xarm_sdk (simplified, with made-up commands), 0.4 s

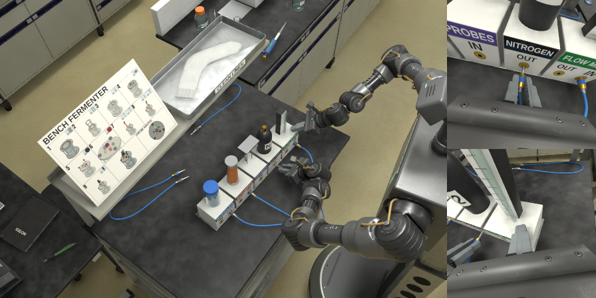R 549 -242 130, 75 23 -62, 29 -96 0, 0. L 524 -82 58, 76 -17 -63, -22 -98 0, 13. Base. Camera 194 841 1659, 31 -47 -83, -88 -47 -7
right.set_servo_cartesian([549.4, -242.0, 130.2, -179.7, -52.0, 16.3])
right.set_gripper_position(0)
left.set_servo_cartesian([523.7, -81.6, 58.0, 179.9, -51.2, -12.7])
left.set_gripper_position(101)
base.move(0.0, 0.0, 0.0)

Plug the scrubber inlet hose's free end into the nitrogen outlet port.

right.set_servo_cartesian([547.7, -244.5, 112.4, -180.1, -49.7, 16.9])
right.set_gripper_position(1)
left.set_servo_cartesian([533.1, -84.7, 56.9, 179.9, -51.2, -12.6])
left.set_gripper_position(0)
base.move(0.1, 0.0, 0.0)
